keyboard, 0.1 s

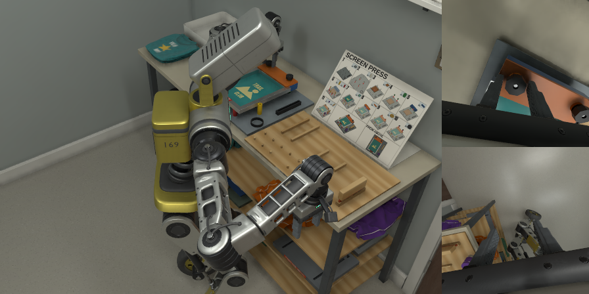R 220 995 798, 0 100 0, -81 0 -58, 60. L 213 1154 1879, 0 100 0, 76 0 -65, 41. Base. Camera 2051, 0 66 75, 100 1 0

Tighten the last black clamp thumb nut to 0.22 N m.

L> q2
